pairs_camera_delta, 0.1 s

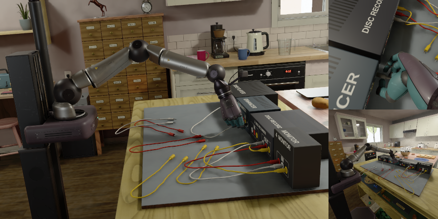R 322 62 1485, 48 69 54, 1 62 -79, 9, tips 17 30 106, 18 64 108, 6 44 71, -10 41 63, -21 39 56. Base. Camera 547, -8 -96 -28

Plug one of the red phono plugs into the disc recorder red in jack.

position x=-29 y=-13 z=-7 rotation rx=-1.1 ry=-0.2 rz=+0.1 grip=+2 thumb thumb_x=+0 thumb_y=-1 thumb_z=+0 index index_x=-1 index_y=+1 index_z=+0 middle middle_x=+0 middle_y=+0 middle_z=+2 ring ring_x=+0 ring_y=+0 ring_z=+2 little little_x=+0 little_y=+0 little_z=+2 | base forward=+0 left=+0 turn_left=+0.0
